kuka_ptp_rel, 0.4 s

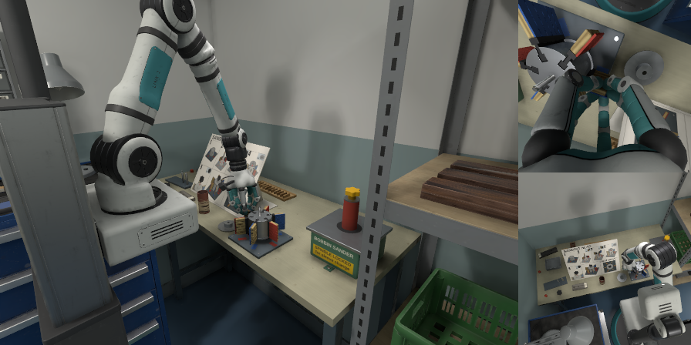R joints -14 21 133 -19 29 -23, 428 55 83, 1 -16 -99, 59 80 -12, 11, tips 0 -17 144, 9 -5 145, 6 10 143, -8 8 145, -16 -2 144. Torso joints 694. Base. Camera -109 -644 526, 62 71 -33, 75 -66 -2

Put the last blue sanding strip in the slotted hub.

PTP_REL {A1 0.28, A2 -0.87, A3 0.05, A4 0.80, A5 0.64, A6 -1.07}
GRIP(12.2)
SET_thumb({thumb_x 1.0, thumb_y -7.0, thumb_z 3.0})
SET_index({index_x 15.1, index_y -12.3, index_z 11.1})
SET_middle({middle_x 6.2, middle_y 8.1, middle_z 5.2})
SET_ring({ring_x -15.2, ring_y 11.0, ring_z 10.1})
SET_little({little_x -15.1, little_y 7.1, little_z 6.1})
